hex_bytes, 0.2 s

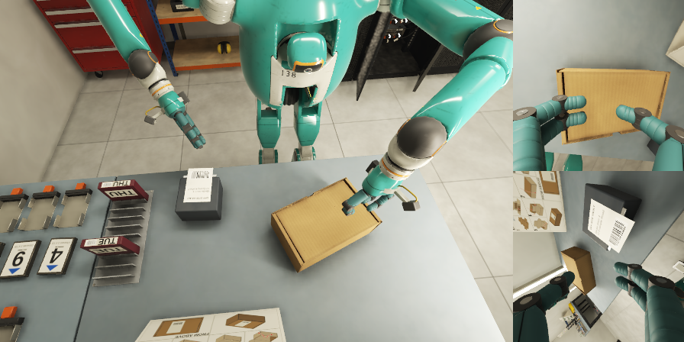R -180 544 438, 51 67 -54, -25 72 65, 57, tips 0 -43 146, 12 30 147, -12 32 147. L 232 574 244, -19 97 -16, -88 -24 -41, 37, tips 0 31 131, 12 -23 131, -12 -23 131. Base. Camera 717, -3 85 53, 100 3 0

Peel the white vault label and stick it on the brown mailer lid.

9408CB79B8508AE9FBA788008607FE8007F98018007F280180B805808800800800C898007DC80380081E7FF80080F7FC800800800
